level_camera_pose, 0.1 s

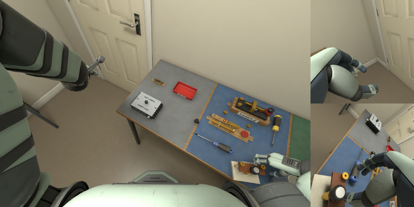R 420 585 69, -4 100 -5, -74 0 67, 46, tips 12 10 104, 20 68 105, 6 68 105, -8 34 56. L -264 416 419, 19 83 53, 81 18 -56, 18, tips 13 -18 105, 13 -61 106, 6 -37 62, -9 -34 55. Base. Head 0 58. Camera 745, 0 85 53, 100 0 0
R605646267496600495426500567046t500500500i500500500m500500500r500500500 L434604355519583553581518444018t500500500i500500500m500500500r500500500 B500500500 E500500

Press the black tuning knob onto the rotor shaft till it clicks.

R599641265487598486426500567046m500499500 Li500499500 E499499
